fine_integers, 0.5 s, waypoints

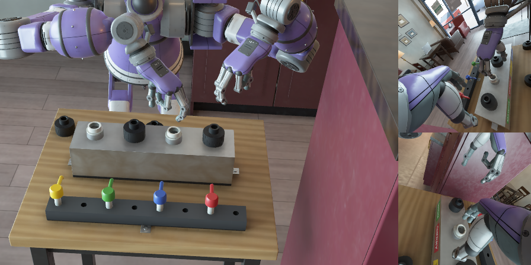R 481 45 999, 0 0 -100, 62 78 0, 71, tips 14 4 124, 24 90 126, 7 90 125, -10 40 66. L 527 203 1081, 0 0 -100, -61 79 -1, 71, tips 16 -3 125, 23 -90 126, 7 -90 126, -10 -40 66. Base. Camera 1550 -22 1789, -77 11 -63, 10 99 5
48052,4532,99851,-10356,-29655,73,7127,1449,372,12432,2415,9005,12561,687,8994,12545,-968,4024,6555,52703,20314,108138,-10105,29715,-83,7140,1560,-321,12472,2344,-8972,12569,655,-8952,12561,-991,-3977,6560,0,0,0

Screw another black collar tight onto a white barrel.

40466,3691,94078,1256,-31391,-68,7111,1430,383,12437,2390,9072,12552,587,8993,12546,-970,4024,6555,52841,21266,107697,-10473,29592,-67,7155,1586,-325,12469,2339,-9014,12562,661,-8971,12563,-993,-3976,6572,1,11,2
